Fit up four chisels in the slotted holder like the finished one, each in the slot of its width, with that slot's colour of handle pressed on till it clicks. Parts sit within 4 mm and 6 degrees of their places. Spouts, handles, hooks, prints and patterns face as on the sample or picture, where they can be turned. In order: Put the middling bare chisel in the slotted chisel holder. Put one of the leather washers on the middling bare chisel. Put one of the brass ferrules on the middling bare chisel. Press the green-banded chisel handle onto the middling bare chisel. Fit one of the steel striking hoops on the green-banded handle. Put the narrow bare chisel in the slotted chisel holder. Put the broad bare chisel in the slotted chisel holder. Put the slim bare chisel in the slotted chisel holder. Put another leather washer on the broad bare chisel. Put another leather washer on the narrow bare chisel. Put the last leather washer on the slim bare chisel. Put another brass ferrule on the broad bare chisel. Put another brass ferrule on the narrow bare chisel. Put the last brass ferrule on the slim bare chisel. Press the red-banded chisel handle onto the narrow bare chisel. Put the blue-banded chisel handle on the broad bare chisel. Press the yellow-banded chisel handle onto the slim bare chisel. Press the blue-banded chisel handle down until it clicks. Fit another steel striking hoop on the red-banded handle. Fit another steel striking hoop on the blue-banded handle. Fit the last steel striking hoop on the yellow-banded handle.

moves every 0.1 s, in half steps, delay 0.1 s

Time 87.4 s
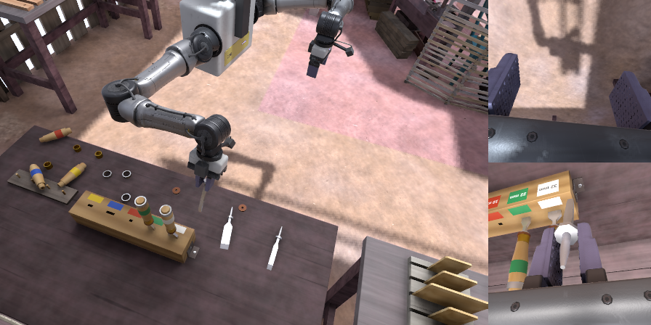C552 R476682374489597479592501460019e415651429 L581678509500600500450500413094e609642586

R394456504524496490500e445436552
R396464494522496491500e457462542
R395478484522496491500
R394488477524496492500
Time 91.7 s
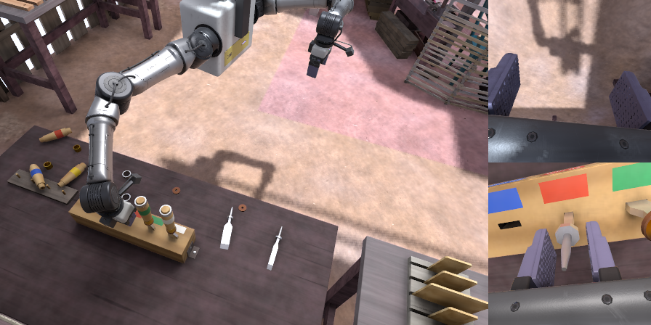C552 R421716360507598519594500467034e411655431 L581678509500600500450500413094e609642585

R498482490
R504484511
R513492547
R526500583498500502500
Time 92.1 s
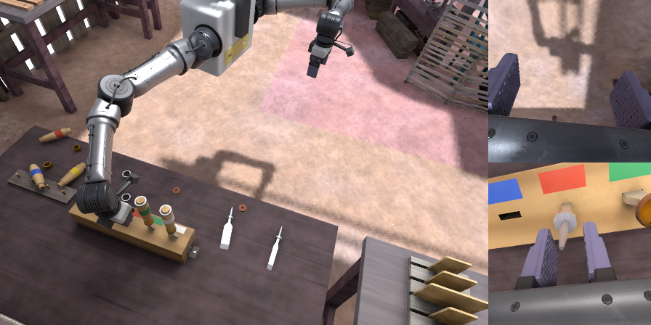C552 R421713360507598519594500467029e409653433 L581678509500600500450500413094e609642586

R538506607
R547510615498500500500
R556512606496498499500
R562512593492498501500
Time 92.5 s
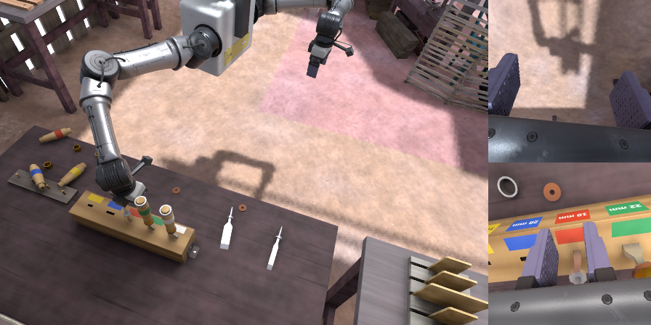C552 R429714381506598517594500467029e397640446 L581678509500600500450500413094e609642585

R571514576488496502500
R578518561485496504500
R587520540481496503500
R596522523477494505500
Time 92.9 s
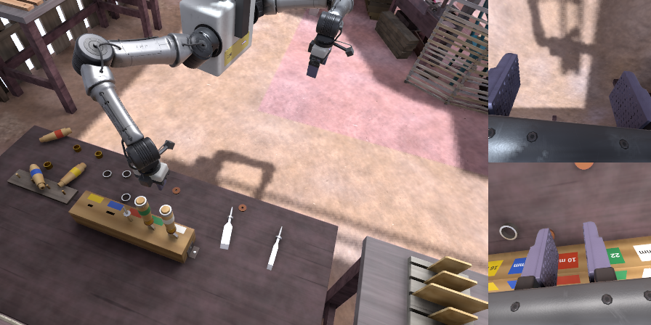C552 R444717395503600508595500470029e397635448 L581678509500600500450500413094e609642585

R605524504473492506500e531524458
R613526489469492507500
R622528470465492507500
R628530457462490508500
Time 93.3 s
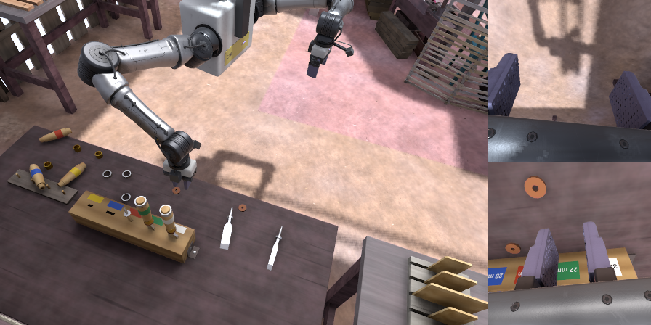C552 R465722395498599488597499475029e405643438 L581678509500600500450500413094e609642585

R632532446460490510500
R631530441460490510500
R612526447464492509500
R586520455470492508500
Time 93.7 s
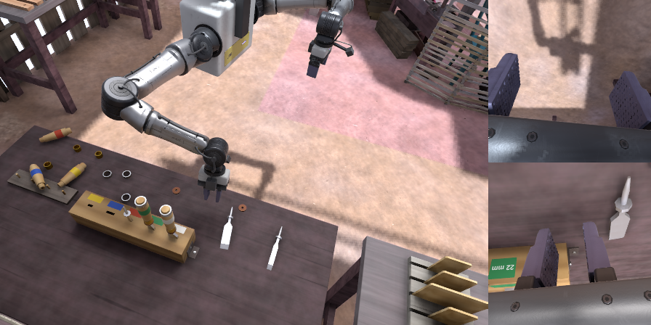C552 R492729385494592461598499482029e422665424 L581678509500600500450500413094e609642585

R552518466481496505500
R524520477491498503500
hold
R499506496
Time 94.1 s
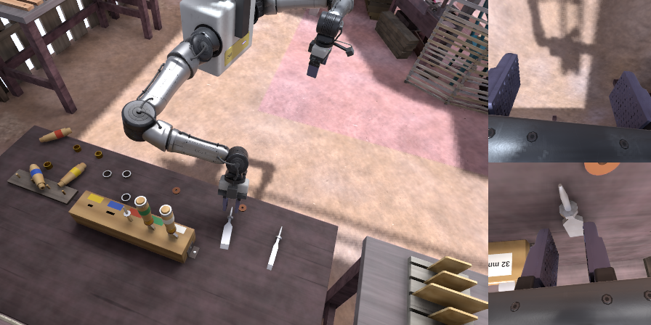C552 R502733379492587451599500484029e428674422 L581678509500600500450500413094e609642585

hold
hold
R499510494
R498520488
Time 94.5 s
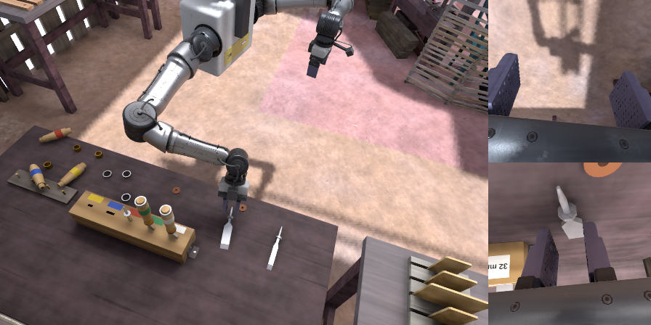C552 R502733378492587451599500485029e429674422 L581678509500600500450500413094e609642585

R497530483
R495534479
R495534481
R496528485498500500500
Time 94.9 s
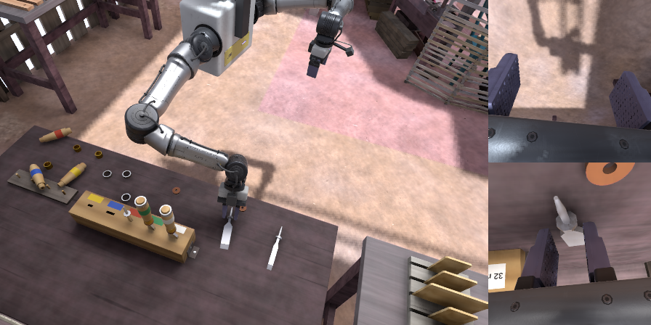C552 R501739374492587451599500485029e430676421 L581678509500600500450500413094e609642585

R499514492
hold
R500500500
R500500500500500500497
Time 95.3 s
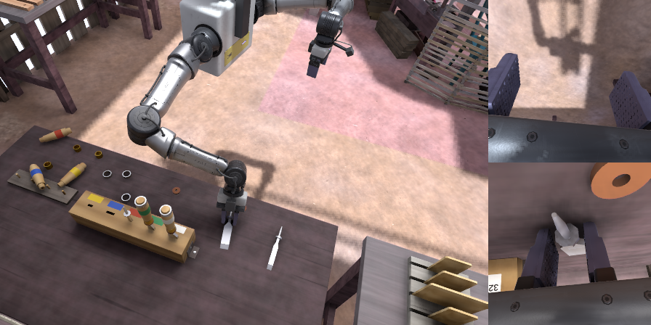C552 R501742373492586450599500485029e430677421 L581678509500600500450500413094e609642585

hold
hold
R500500500500500500496
hold
R500500500500500500497
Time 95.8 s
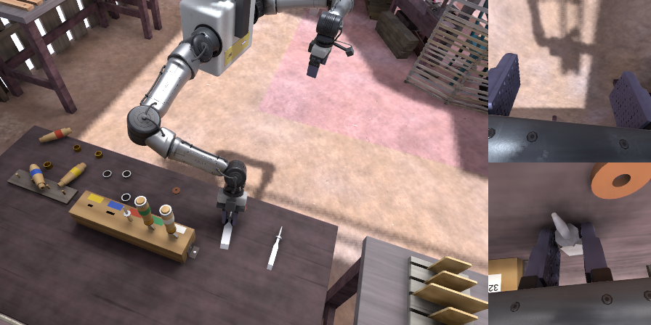C552 R501742373492586450599500485025e430677421 L581678509500600500450500413094e609642585

hold
R500500500500500500497
hold
hold
